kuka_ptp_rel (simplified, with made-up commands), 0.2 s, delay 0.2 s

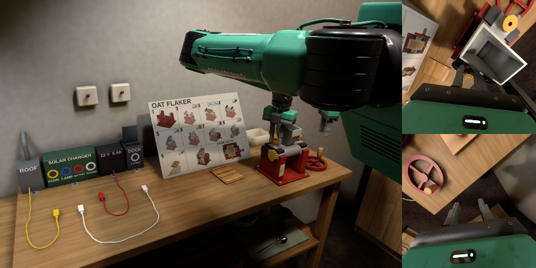R joints 78 44 -101 76 -95 68 -36, 670 -338 955, 1 0 -100, 94 -33 1, 46. L joints 87 17 -109 95 85 -70 -154, 548 4 1010, 1 -1 -100, -81 -59 0, 23. Torso joints 811. Base. Camera -281 598 1447, 86 -31 -40, -32 -95 3

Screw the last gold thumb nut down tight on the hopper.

R: PTP_REL {A1 -0.20, A2 -0.12, A3 -0.03, A4 -0.25, A5 -0.03, A6 -0.19, A7 -0.10}
L: PTP_REL {A1 0.39, A2 -0.26, A3 -0.86, A4 -0.11, A5 0.26, A6 0.81, A7 5.11}
L: GRIP(38.4)
SET_torso({t1 2.2})
